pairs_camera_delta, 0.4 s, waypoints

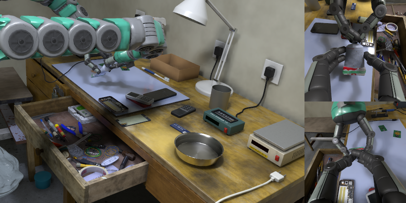R -165 -144 1358, -65 20 73, 71 -16 68, 0, tips 0 -5 144, 12 -1 143, -12 11 147. L -193 -129 1392, 48 87 -12, -68 28 -68, 39, tips 0 27 145, 12 -28 147, -12 -31 146. Camera 705, 12 -90 -42

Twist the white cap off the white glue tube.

R: position x=-1 y=+4 z=-3 rotation rx=+31.4 ry=-9.9 rz=-35.2 grip=+1 thumb thumb_x=+0 thumb_y=+25 thumb_z=-17 index index_x=+0 index_y=-14 index_z=-8 middle middle_x=+0 middle_y=-27 middle_z=-15 | L: position x=+0 y=+0 z=+0 grip=-15 thumb thumb_x=+0 thumb_y=-27 thumb_z=-10 index index_x=+0 index_y=+24 index_z=-8 middle middle_x=+0 middle_y=+22 middle_z=-6
